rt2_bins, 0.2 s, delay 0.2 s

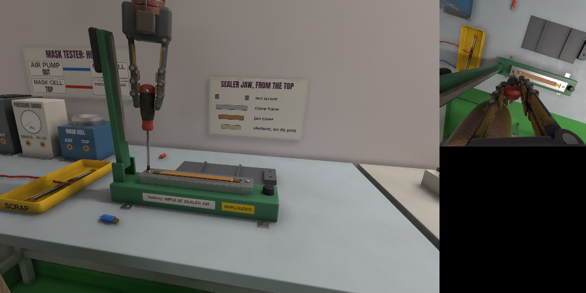R 499 -176 245, 2 7 -100, 12 -99 -7, 31. Base. Camera -34 -313 296, 96 -4 -29, -4 -100 3

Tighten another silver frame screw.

0 128 128 128 127 129 127 255 128 128 128
